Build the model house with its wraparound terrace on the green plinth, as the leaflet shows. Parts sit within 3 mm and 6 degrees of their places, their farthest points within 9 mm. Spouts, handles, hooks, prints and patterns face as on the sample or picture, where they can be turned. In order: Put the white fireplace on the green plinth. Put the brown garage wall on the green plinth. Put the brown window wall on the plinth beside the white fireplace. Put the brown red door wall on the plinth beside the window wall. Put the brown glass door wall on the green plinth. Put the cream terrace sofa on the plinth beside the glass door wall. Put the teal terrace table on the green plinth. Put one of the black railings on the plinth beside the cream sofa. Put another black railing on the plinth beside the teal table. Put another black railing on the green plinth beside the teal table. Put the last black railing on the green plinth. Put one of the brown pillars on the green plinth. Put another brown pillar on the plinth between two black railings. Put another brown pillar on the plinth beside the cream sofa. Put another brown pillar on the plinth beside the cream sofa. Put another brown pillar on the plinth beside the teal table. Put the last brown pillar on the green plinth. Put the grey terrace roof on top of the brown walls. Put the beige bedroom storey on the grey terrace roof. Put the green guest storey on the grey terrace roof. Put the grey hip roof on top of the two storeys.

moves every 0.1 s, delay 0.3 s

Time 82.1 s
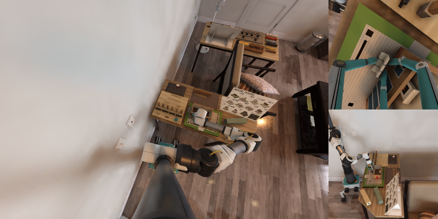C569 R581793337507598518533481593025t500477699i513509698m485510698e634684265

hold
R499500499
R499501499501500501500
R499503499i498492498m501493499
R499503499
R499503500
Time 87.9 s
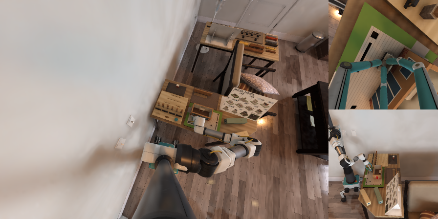C569 R580791333511594532531466589013t500489699i513507701m490507701e636686257

R452491503491499503500t500487500i509506499m489506499e487509536
R438495505488500504500t500484500i513508500m486507500e479514550
R430498505487500504500t500486500i513508500m487507500e471519556
R427500505486500504500e466519558
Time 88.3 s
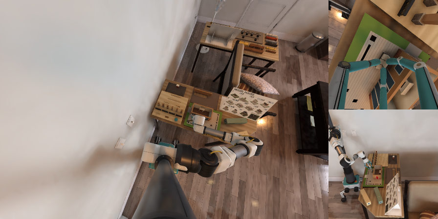C569 R570785333509596527532472591030t500478700i518511699m482511699e634686262

R427501505486500505500i504502500e462519556
R430504504486500505500e460518552
R434507504487500505500e460517545
R445511503490500504500e465515535
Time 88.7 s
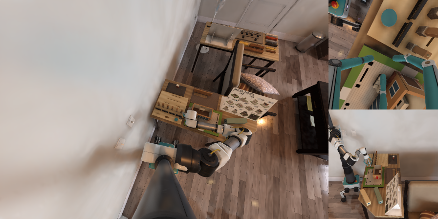C569 R551786334505599514533485593054t500467700i529517700m471517700e624692280

R459513502492500503500e472513524
R475511500
hold
R495502499
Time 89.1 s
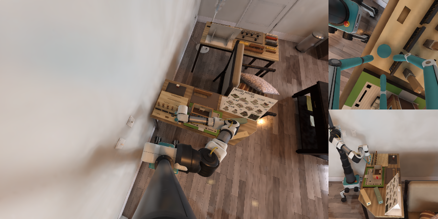C569 R533789334501600502533498594054t500467700i529517700m471517700e613697293

hold
hold
hold
R499505500
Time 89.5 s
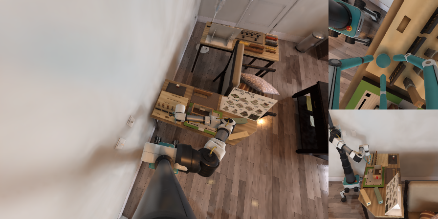C569 R530791333500600500533500594054t500467700i529517700m471517700e611699294

R499511500
R499517499
R498518499t500503500i497498500m503499500
R498513499t500505500i495497500m504498500
R498507498t500505500m504497500
Rt500505500i496498500m504497500
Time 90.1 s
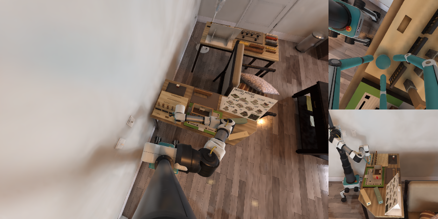C569 R530794334500600500533500594054t500467700i529517700m471517700e610701294

Rt500503499i496498499m504498499
Rt500508498i489494497m511494497
Rt500502500i498499500m503499500
Rt500503500i495497499m505497499
